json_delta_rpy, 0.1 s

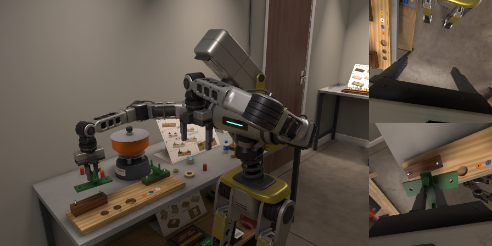R 498 -430 192, 0 0 -100, -99 13 0, 21. L 276 -38 392, 0 0 -100, 0 100 0, 110. Base. Camera 936 647 773, -63 -71 -31, -74 67 -3

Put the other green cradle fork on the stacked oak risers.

{"right": {"position": {"x": 4.3, "y": -4.6, "z": -7.6}, "rotation": {"roll": 0.3, "pitch": 0.3, "yaw": 1.9}, "grip": 0.00}}
